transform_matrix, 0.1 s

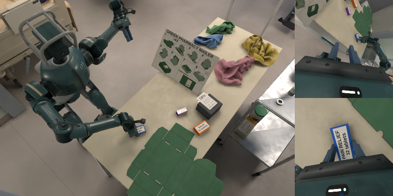R 549 2 19, 16 22 -96, 81 -59 0, 49. L 243 363 331, 65 -25 -72, 23 -84 50, 32. Base. Camera 909 -384 1248, -31 43 -85, 81 58 0
right matrix: 0.562 0.811 0.162 0.549 0.779 -0.585 0.224 0.002 0.276 0.001 -0.961 0.019; gripper: 0.049
left matrix: 0.725 0.233 0.648 0.243 0.490 -0.835 -0.249 0.363 0.483 0.498 -0.720 0.331; gripper: 0.032
base: 0.000 0.000 0.000

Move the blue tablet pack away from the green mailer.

right matrix: 0.562 0.811 0.163 0.549 0.779 -0.585 0.224 0.002 0.278 0.001 -0.961 0.020; gripper: 0.046
left matrix: 0.725 0.233 0.648 0.243 0.490 -0.835 -0.249 0.362 0.483 0.498 -0.720 0.330; gripper: 0.029
